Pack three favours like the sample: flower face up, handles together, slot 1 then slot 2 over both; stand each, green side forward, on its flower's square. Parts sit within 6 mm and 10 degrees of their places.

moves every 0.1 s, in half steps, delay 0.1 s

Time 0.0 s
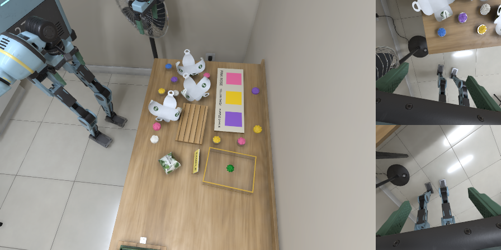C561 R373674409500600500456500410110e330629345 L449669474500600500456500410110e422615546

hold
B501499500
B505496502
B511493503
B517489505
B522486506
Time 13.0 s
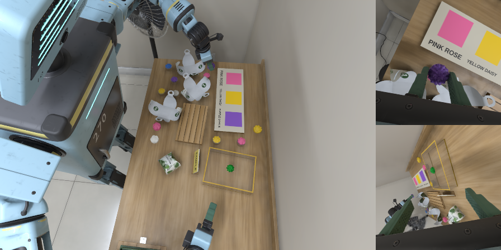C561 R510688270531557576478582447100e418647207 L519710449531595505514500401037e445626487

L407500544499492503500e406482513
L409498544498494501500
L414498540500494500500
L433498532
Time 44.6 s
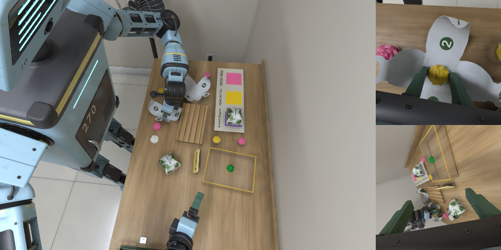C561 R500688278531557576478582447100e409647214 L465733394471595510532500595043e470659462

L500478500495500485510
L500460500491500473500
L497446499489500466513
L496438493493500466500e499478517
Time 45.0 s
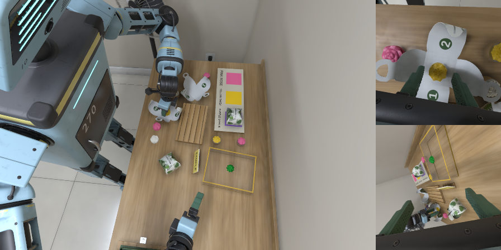C561 R500688278531557576478582447100e409647214 L464726394485599505532500595060e469657466

L495440485498500473519e516486491
L492450475506500486500
L488460468512500492523
L487474464513500494500
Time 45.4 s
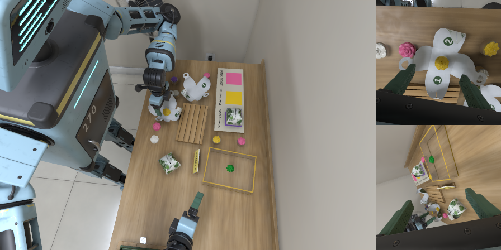C561 R500688278531557576478582447100e409647214 L463714390502600506531494595092e471654465

L487488466513500496511
L490498474510500499500e528510443
L493502483506500500500e520498464
L498502492
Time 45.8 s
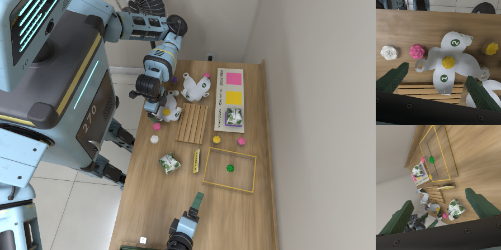C561 R500688278531557576478582447100e409647214 L460712384505599514531485594110e479658451

hold
L500500500500500500500
hold
L500502500
L500508500
L501518502
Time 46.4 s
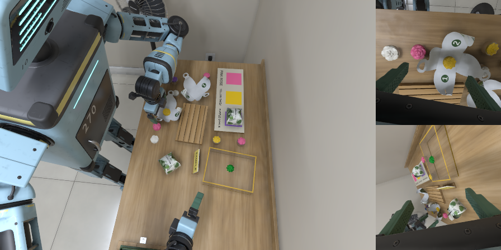C561 R500688278531557576478582447100e409647214 L460712383505599515531485594110e480657449

L501532504
L502536508
L506524519
L511508534
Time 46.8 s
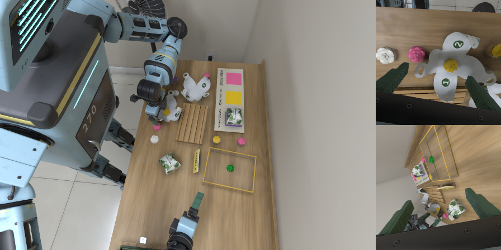C561 R500688278531557576478582447100e409647214 L461718384505599515531484594110e478659450

L516492550504502499500
L519484559506500498500
L522486562
L521494560500500500500e468458565
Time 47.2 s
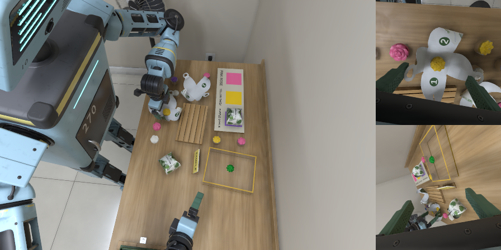C561 R500688278531557576478582447100e409647214 L464717394505598517531482593110e475655460

L517504553492500502500
L513512540483500505500
L507520521471500509500
L501522502468500510500
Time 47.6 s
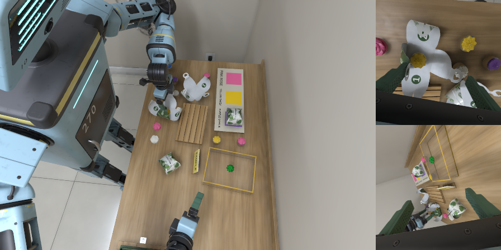C561 R500688278531557576478582447100e409647214 L468718405503599511531489594110e465647474

L495516483481500506500
L490508470
L490506461502500499500
L489512459506500498493
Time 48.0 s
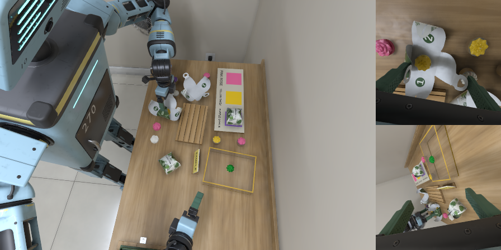C561 R500688278531557576478582447100e409647214 L467721403498600496532504595110e461646479

L489524466506500498500
L490532476504500499490
L493536485502500499482e512522477
L498536494502500499485e505514488
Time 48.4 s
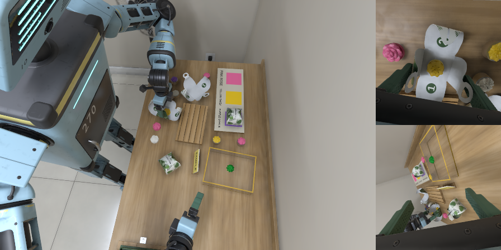C561 R500688278531557576478582447100e409647214 L464726395500600500532501595093e466653471

L500528500e500510494
L500518500499500498489
hold
hold
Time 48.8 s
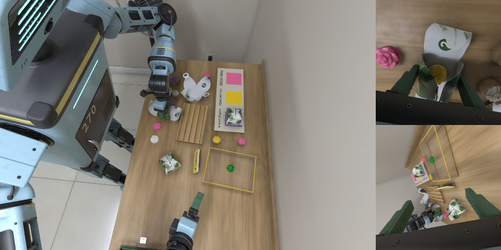C561 R500688278531557576478582447100e409647214 L464732395500600500532500595070e467656469

hold
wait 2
L500486500
L500466500
L502436499500502500500
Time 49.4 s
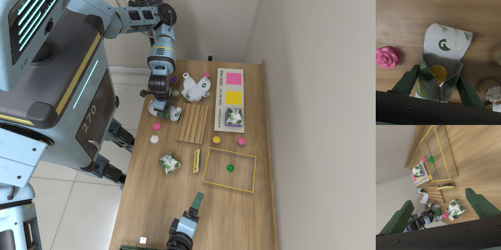C561 R500688278531557576478582447100e409647214 L464731394500600500532500595070e467656469

L505416496500504500500
L516416484500514500500
L529426472501524502500e539464477
L547442456501536502500e550468459
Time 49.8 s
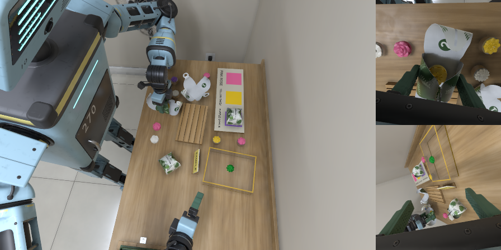C561 R500688278532557576478582447100e409647214 L466715393501600500536500593070e469650469

L561456443500546500500e552476446
L567464434500552500500e551480436
L570466431500554500500e550478432
L570468431500554500500e543476432
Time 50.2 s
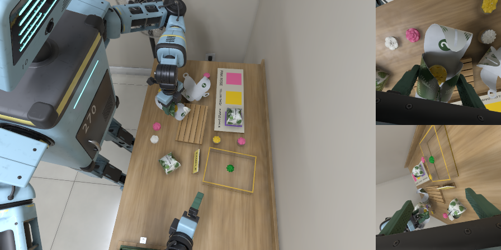C561 R500688278531557576478582447100e409647214 L478704381500600500564500577070e480644458

L570468431500556500500
L570466431499556498500
R501504502 L570468431500556500500
R507504515 L570468431500556500500
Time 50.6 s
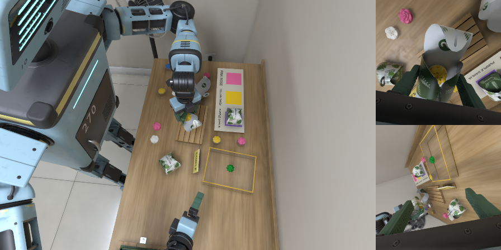C561 R500688278531557576478582447100e409647214 L493697366500600500590500544070e489638443

R514506529 L572468431499556498500
R524512555 L572468431499556498500
R533518576 L570468431500556500500
R538520587 L569468432500556500500
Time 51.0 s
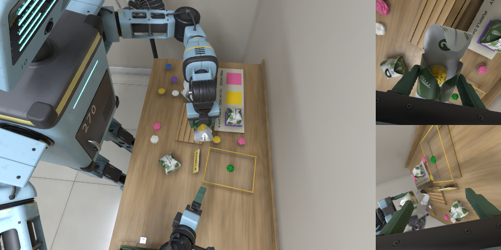C561 R503690285531557576478582447100e413649216 L509690351500600500600500504070e494634426

R537518583 L566470437499552498500
R528514562 L551476450497540499500
R517510539 L532486469499526498500
R509504520 L517494486499514498500
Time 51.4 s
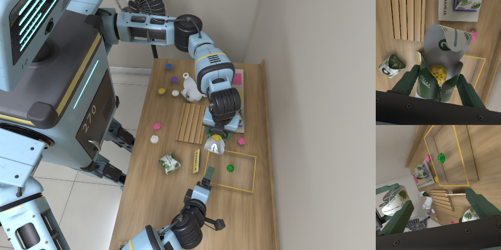C561 R510693302531557576478582447100e425655224 L522684338499600500595501468070e495629410

hold
hold
hold
L500500500
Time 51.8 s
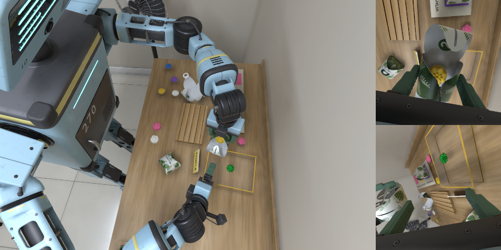C561 R511694304531557576478582447100e426655225 L525683336500600500592500462070e495628407

hold
R499500498 L499500498
L501500497
R501500497
hold
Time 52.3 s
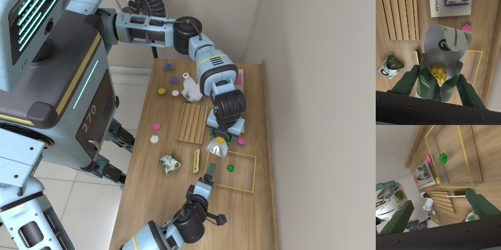C561 R511694304531557576478582447100e426655225 L525683336500600500593500462070e495628407

hold
hold
R502498512500498500500
R507498527
R513498540500498500500e528498516
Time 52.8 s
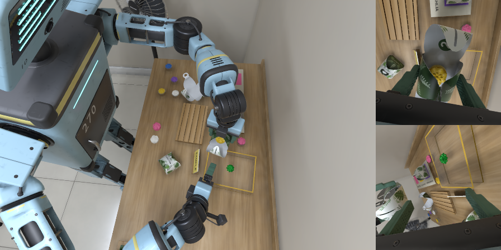C561 R512694305531557576478582447100e427655225 L525683335500600500593500462070e495628407

R518496549
R517492547
R515488541
R512490530
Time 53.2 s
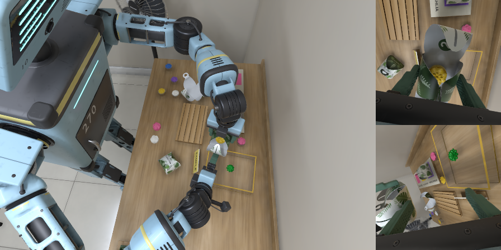C561 R515693314530557576479582447100e433656230 L525683336500600500593500462070e495628407

R509492522
R505496515
R504498511
R502500508
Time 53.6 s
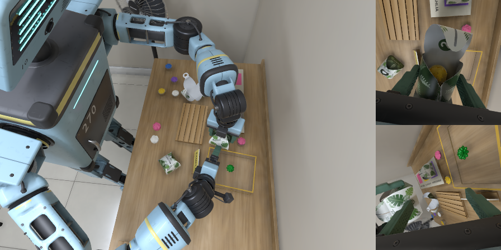C561 R517691319530557576479582447100e437655232 L525683336500600500593500462070e495628407

R502502506
hold
R501500502
R501500502
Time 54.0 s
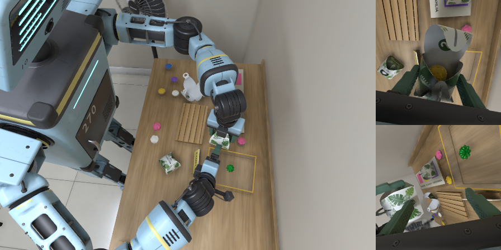C561 R517691320531557576479582447100e438656233 L525683336500600500593500462070e495628407

hold
R500500500
R498502492
R493504483 L499500498500498500500
R487508464 L500500500500484500500
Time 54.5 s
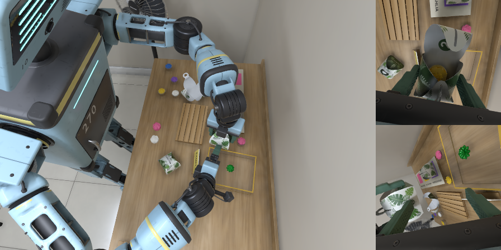C561 R517691319530557576479582447100e437656233 L525683336500600500593500462070e495628407

R482508449 L500500500500466500500
R480510443500502500500 L500500500500440500500
R481508447 L499500498500420500500
R487508458 L500500500501408502500
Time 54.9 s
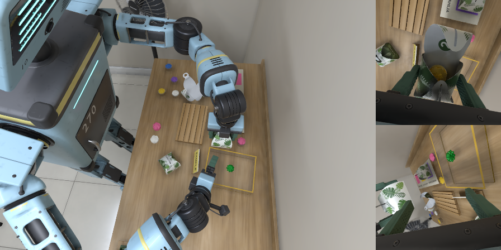C561 R513693309531557576478582447100e431655228 L525683336500600500600500495070e495629407

R491504473 L500500500501404502500
R496502489 L500500500500404500500
R499500496 L500498500500404500500
L500498500500404500500
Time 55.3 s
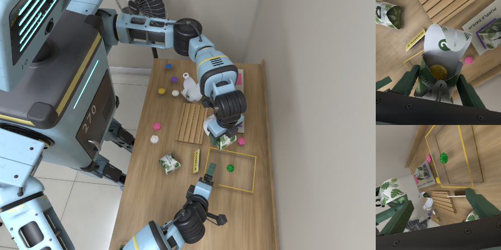C561 R512694304531557576478582447100e426655225 L525683335500600500579500562070e495629406

L500500500500406500500
L500502500500404500500
L500500500500404500500
L499500498500404500500
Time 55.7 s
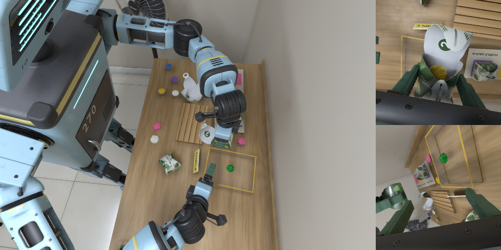C561 R511694304531557576478582447100e426655225 L525683335500600500519500598070e494630406

L499500498500404500500
L498500501500406500500
L498500501500406500500
L500500500501406502500
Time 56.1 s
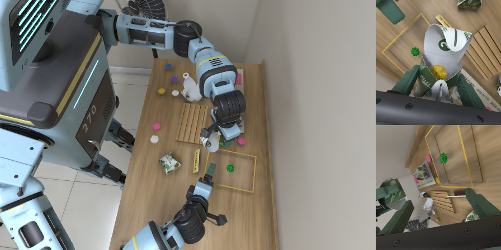C561 R512694304531557576478582447100e426655225 L524683335500600500450500587070e494631406

L500500500501410502500
L500500500500430500500
L500500500500454500500
L500500500500476500500
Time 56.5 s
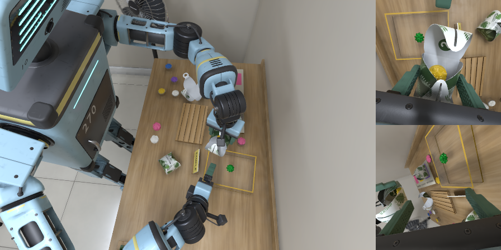C561 R512694304531557576478582447100e426655225 L524683335500600500410500544070e494632406

L500500500500492500500
hold
hold
hold
